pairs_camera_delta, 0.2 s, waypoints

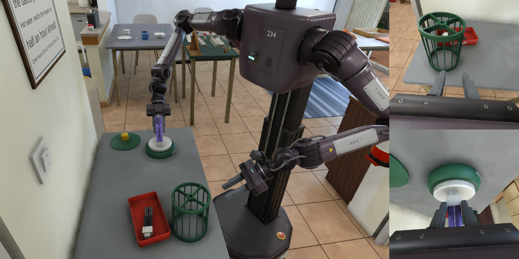R -163 3 1192, 6 98 -20, 99 -4 12, 30. L 110 205 853, -82 53 19, -16 -55 82, 34. Base. Camera 746, 3 -83 -55

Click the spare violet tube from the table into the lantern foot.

R: position x=+1 y=+1 z=-1 rotation rx=-0.2 ry=+0.1 rz=+0.3 grip=-15 | L: position x=+0 y=+0 z=+0 rotation rx=+0.1 ry=+0.0 rz=+0.0 | base forward=+0 left=+0 turn_left=+0.0
